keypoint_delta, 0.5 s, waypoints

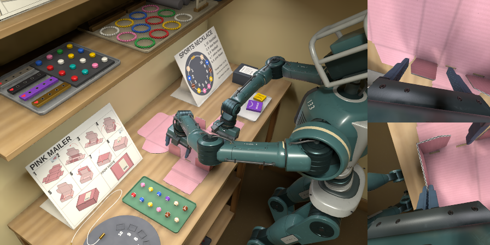R 172 1036 990, -14 97 -22, -83 0 55, 2. L -25 1053 1003, -15 98 10, 82 18 -54, 96. Base. Camera 1098, 0 66 75, 100 0 0

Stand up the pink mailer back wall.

R500506500498501502506501497 L525483484494499504506502495 B500500500
